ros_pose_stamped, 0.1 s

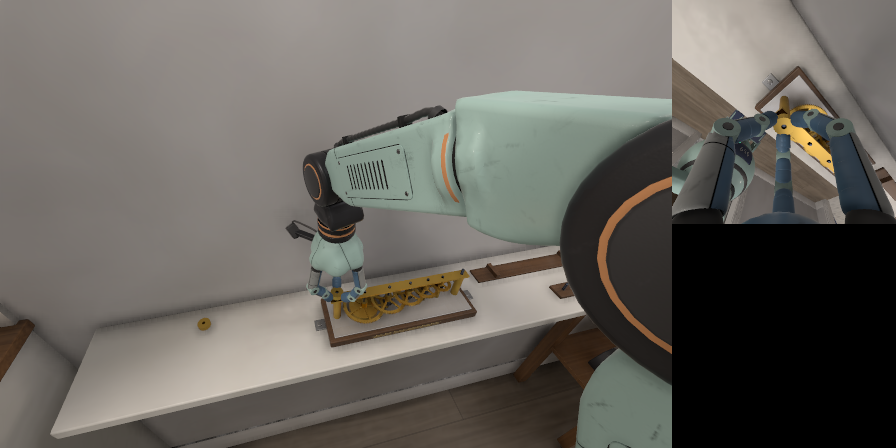R 409 107 104, 0 0 -100, 29 -96 0, 19, tips 0 -17 146, 15 9 146, -16 8 146. Base. Camera 64 191 558, 76 -18 -63, -23 -97 0
pose: {position: {x: 0.4093, y: 0.1072, z: 0.1039}, orientation: {x: 0.989, y: 0.149, z: -0.002, w: 0.001}}
gripper: {position: 0.0186}
thumb: {thumb_x: 0.0000, thumb_y: -0.0171, thumb_z: 0.1464}
index: {index_x: 0.0148, index_y: 0.0086, index_z: 0.1456}
middle: {middle_x: -0.0158, middle_y: 0.0081, middle_z: 0.1461}
base: {forward: 0.0000, left: 0.0000, turn_left: 0.000}

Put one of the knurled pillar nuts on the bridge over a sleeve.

pose: {position: {x: 0.4112, y: 0.1064, z: 0.1040}, orientation: {x: 0.992, y: 0.128, z: -0.001, w: 0.002}}
gripper: {position: 0.0037}
thumb: {thumb_x: 0.0010, thumb_y: -0.0062, thumb_z: 0.1415}
index: {index_x: 0.0010, index_y: 0.0024, index_z: 0.1386}
middle: {middle_x: -0.0021, middle_y: 0.0028, middle_z: 0.1398}
base: {forward: 0.0000, left: -0.0001, turn_left: 0.000}
